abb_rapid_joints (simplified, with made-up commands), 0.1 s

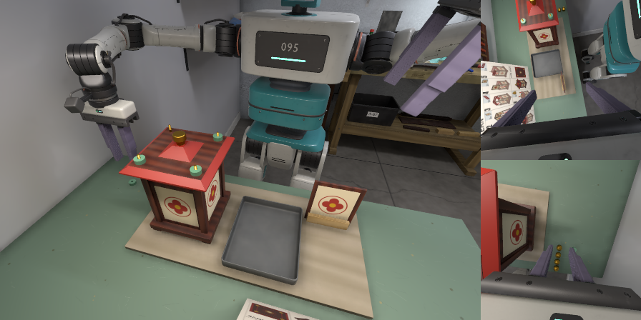R joints 101 59 -100 90 -85 89 25, 494 -359 165, 0 0 -100, 11 -99 0, 41. L joints 131 60 -94 99 -51 103 -36, 386 245 409, 2 -31 -95, -100 -8 0, 128. Torso joints 371. Base. Camera 840 122 552, -73 -28 -62, -37 93 1
T_ROB_R: MoveAbsJ [101.1,58.6,-100.4,90.3,-84.6,89.0,24.8], v10, fine, tool0;
T_ROB_R: g_MoveTo 40.9;
T_ROB_L: MoveAbsJ [131.1,59.7,-93.8,98.7,-50.8,103.0,-36.1], v10, fine, tool0;
T_ROB_L: g_MoveTo 128.0;
Set_torso [371.4];
Set_base [0.0,0.0,0.0];

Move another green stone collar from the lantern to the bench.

T_ROB_R: MoveAbsJ [107.1,51.5,-100.0,85.3,-79.9,94.3,27.0], v400, fine, tool0;
T_ROB_L: MoveAbsJ [131.2,59.6,-93.8,98.4,-50.7,103.2,-36.2], v20, fine, tool0;
Set_torso [369.5];
